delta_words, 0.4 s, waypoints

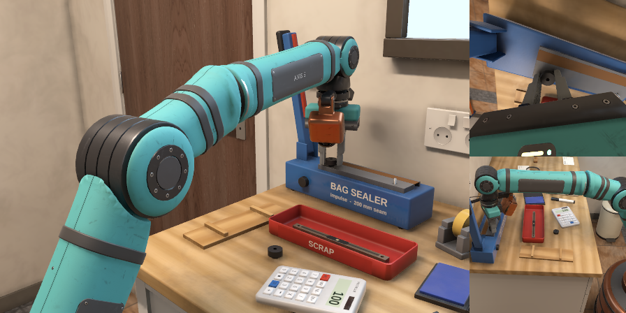R 203 321 1004, 0 100 0, 94 0 -34, 26. Base. Camera 417, -1 29 96, 100 4 0

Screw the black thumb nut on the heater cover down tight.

R right 0 cw 6 close 26 B500500500
